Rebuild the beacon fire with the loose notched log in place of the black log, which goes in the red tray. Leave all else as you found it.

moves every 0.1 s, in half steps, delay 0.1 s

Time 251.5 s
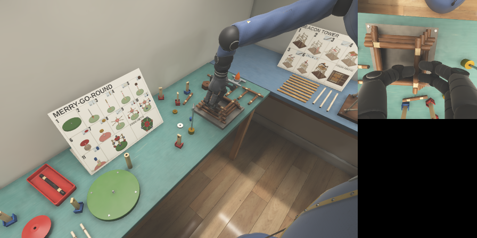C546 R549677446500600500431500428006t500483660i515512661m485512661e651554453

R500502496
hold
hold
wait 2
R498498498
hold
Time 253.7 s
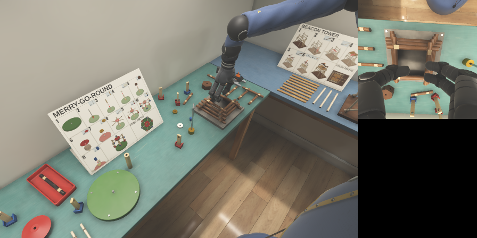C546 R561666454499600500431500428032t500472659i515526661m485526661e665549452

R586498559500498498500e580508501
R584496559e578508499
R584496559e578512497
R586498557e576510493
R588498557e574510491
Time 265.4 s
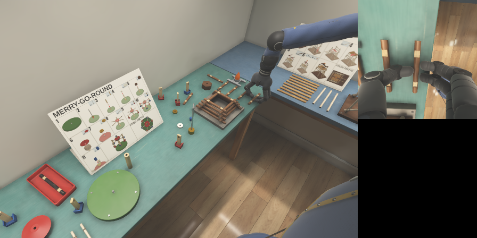C546 R615695478500600500572500431010t500481659i515514660m485514660e710566449

Rt500504500i500495500m500495500
Rt500499500i500499500m500495500
Rt500501498i500499499m500499499
Rt500504497i500498498m500499498
Rt500506497i500497498m500498498
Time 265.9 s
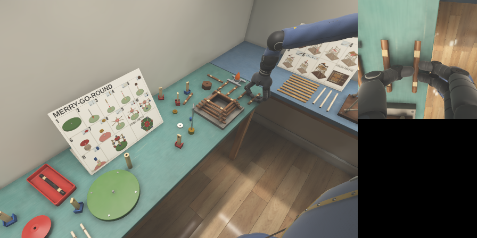C546 R615695478500600500572500431007t500482659i515511660m485511660e710566449

Ri500496498m500497498
R500492496t500506497i500495498m500496498
R500470496
R498444498
R498418498e506468490
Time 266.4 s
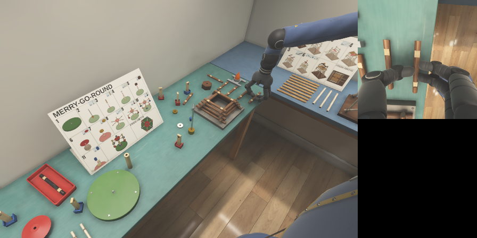C546 R615691478500600500572500431007t500482659i515512660m485512660e711565449

R494400496e504458488
R476400491e486456493
R449414484e462460501
R421446477e430468513
R401476474e411480519
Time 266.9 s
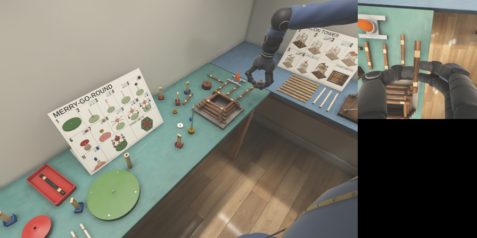C546 R607667476499600501572501431007t500483659i515512660m485512660e709554446

R393494470e401488520
R395496470500498500500e405494518
R395496468e403498516
R395498468e402498512
R393498470e402500508
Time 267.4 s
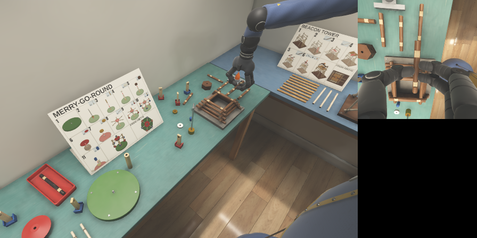C546 R576666468501600500573500431007t500483659i515512660m485512660e678549452

R395496470e402502504
R399500470e406506502
R411506473e416510499
R441520480
R472528491500498502500
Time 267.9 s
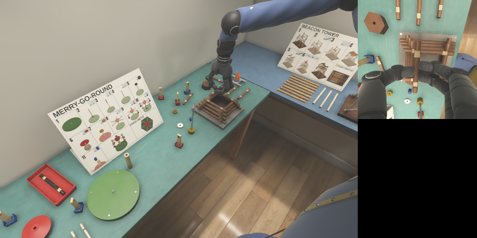C546 R551669462501600500573499431007t500483659i515512660m485512660e654550452

R492520496
hold
hold
R500496498
hold
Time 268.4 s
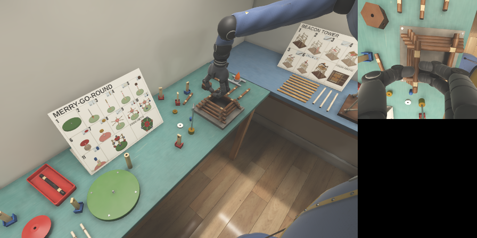C546 R550672462500600500573500432007t500483659i515512660m485512660e653551452

hold
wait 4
R502498498
hold
hold
hold
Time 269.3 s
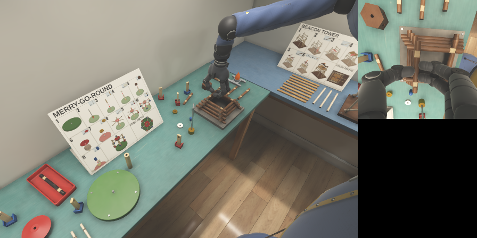C546 R550672462500600500573500432007t500482659i515512660m485512660e653552452

R502502498500502500500
R504508498
R504510498
R500508498
R498506498
R498506498
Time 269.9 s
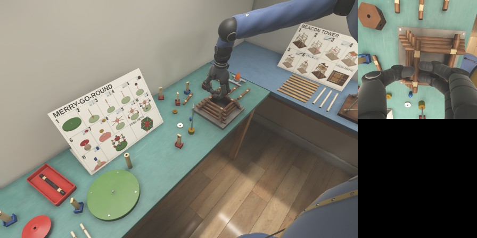C546 R551674462500600500573500431007t500482659i515512660m485512660e654553453

R500504498
R500502496
R500500496
hold
hold
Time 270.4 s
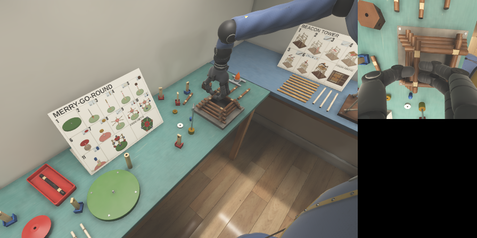C546 R551676462500600500573500431007t500482659i515512660m485512660e653554453

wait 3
R500498496t500503499i500497499m500498499
Rt500501500i500499500m500499500
Rt500498500i500502500m500502500
Rt500497500i500503500m500503500
Rt500495500i500505500m500505500
R500494498t500493500i500510500m500509500
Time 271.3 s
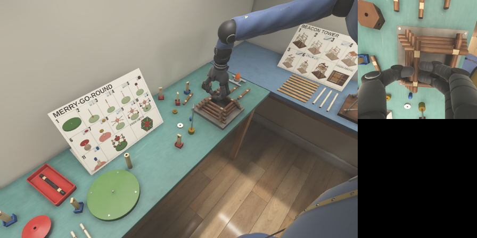C546 R551676462500600500573500431009t500481659i515513660m485513660e653554453

R502476498t500492500i500512500m500512500
R508454502t500495500
R533448517
R559458532e552478496
R578476541
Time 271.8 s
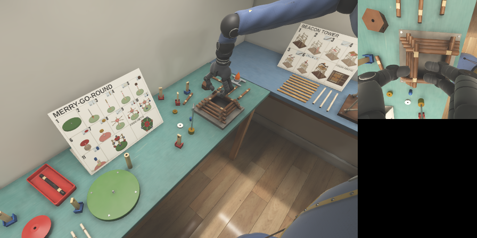C546 R556668465500600500573500431031t500472659i515526660m485526660e662549452

R584488545
R586498547
R586498545
R586496545e568504495
R586496545e566504493
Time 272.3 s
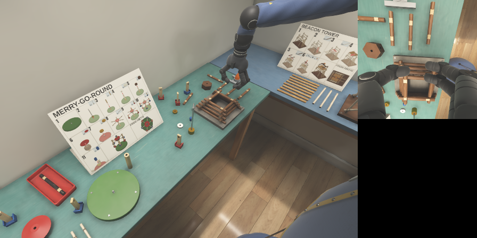C546 R579666477499600500573500431031t500472659i515526660m485526660e683550451

R586502545e564510494
R582514543
R565542536
R545568522
R522580511
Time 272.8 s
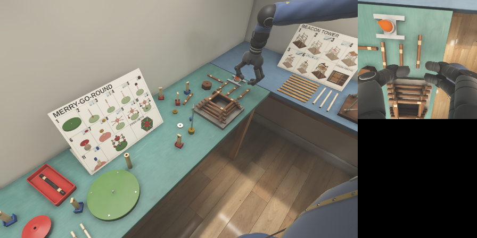C546 R599671488499600499573500431031t500472659i515526660m485526660e696554450

R506580502e490540512
R500564496
R500542496
R502520498
R500504498
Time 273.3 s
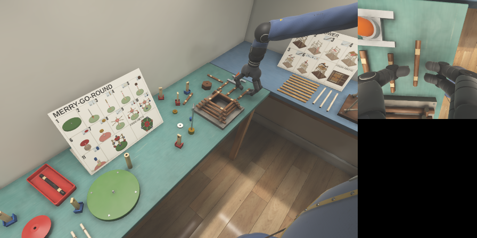C546 R602690490500600499573499431031t500472659i515526660m485526660e696563453

hold
hold
hold
hold
R498510496t500507500i500496500m500496500
R498522496500502500500t500508500i500495500m500495500
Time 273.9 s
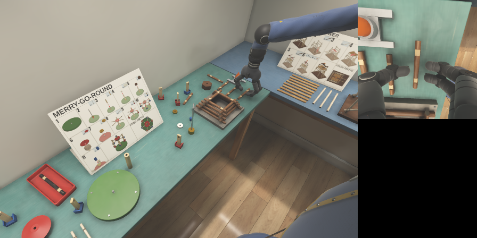C546 R602691490500600500573500431031t500472659i515526660m485526660e695564453

R500516496i500495500
Ri500495500m500495500
Ri500495500m500495500
Rt500502500i500495500m500495500
Rt500503500i500495500m500495500
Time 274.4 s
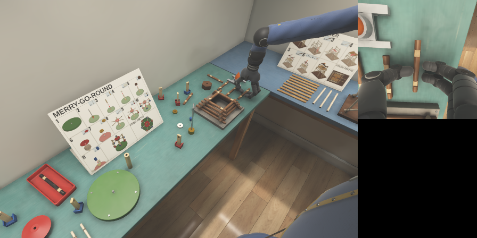C546 R602694489500600500572500431016t500480659i515519660m485519660e695565453

R498498498t500504500i500495500m500495500
Rt500504499i500495500m500495500
Rt500504499i500495500m500495500
Rt500499499i500499500m500499500
Rt500502498i500498499m500499499
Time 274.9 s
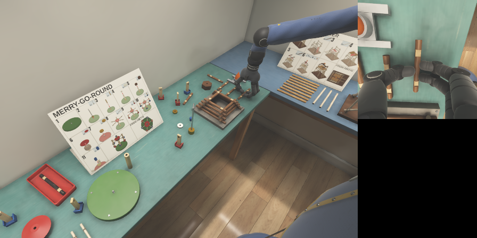C546 R602694489500600500572500431007t500484660i515513661m485513661e695565453

Rt500504497i500497498m500498498
hold
Rt500505498i500496498m500496499
R500492498t500506497m500496498
R500470498i500495498
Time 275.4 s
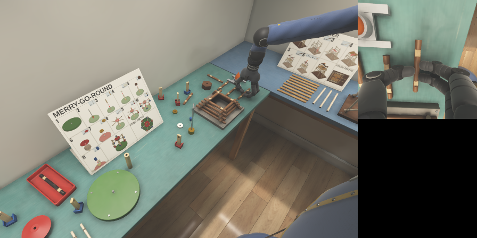C546 R602694489500600500572500431007t500483659i515513660m485513660e695565453

R500442498
R500416496e506462490
R496400492e502454488
R481400477e494454488
R464414457
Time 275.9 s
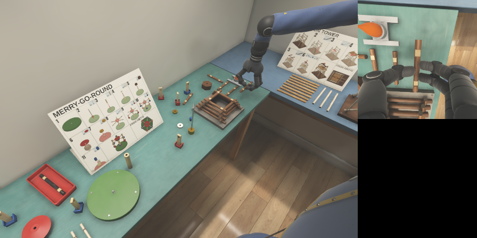C546 R601675489499600500572501431006t500483659i515512661m485513660e698554450

R448446436
R437476418
R431494413500498498500e444490508
R429498413e438492508
R429498413e438494506
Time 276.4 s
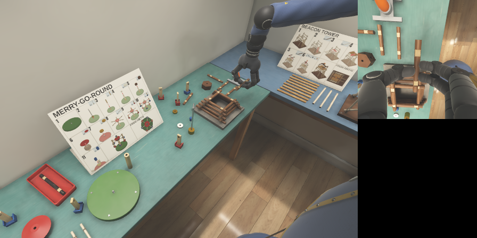C546 R587666472500600501572500431006t500483659i515512661m485513660e689550450

R431498413e438498506
R433500415e438500506
R441508424e442506506
R462522449e458514506
R483530477
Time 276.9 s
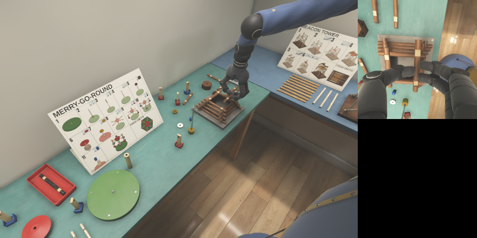C546 R569667450500600501573500431006t500483659i515512661m485513660e671548452

R496522492
hold
hold
hold
hold
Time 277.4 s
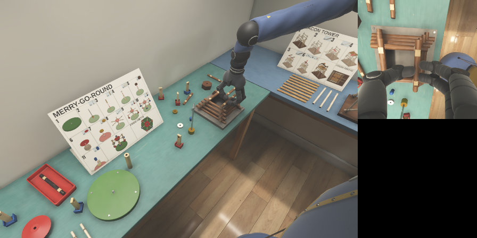C546 R567672447500600500573500431006t500483659i515512661m485513660e668550452

hold
R496504498
R492510496
R494510496
R498508496
R500506498
